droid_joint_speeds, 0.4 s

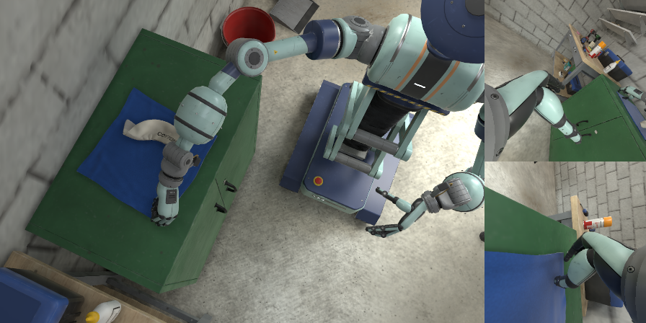R joints -62 134 32 54 144 -21 -72, 745 -555 917, 42 -49 -77, 78 62 3, 24, tips 17 19 125, 15 74 125, 6 43 74, -10 40 66. L joints 25 23 -20 134 43 -75 89, 479 27 927, 7 -93 -36, -97 -14 19, 96, tips 15 12 123, 21 -106 124, 4 -106 125, -13 -107 122. Torso joints 263. Camera 784 -255 2058, -24 -11 -96, -40 91 -1

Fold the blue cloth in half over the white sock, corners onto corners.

[-0.01, 0.02, -0.04, -0.02, 0.12, 0.01, -0.08, 0.76, -0.003, 0.002, 0.000, 0.000, 0.000, 0.000, 0.000, 0.000, 0.000, 0.000, 0.000, 0.000, 0.00, 0.00, 0.00, 0.00, 0.00, 0.00, 0.00, 0.00, 0.000, 0.000, 0.000, 0.000, 0.000, 0.000, 0.000, 0.000, 0.000, 0.000, 0.000, 0.000, -0.001]
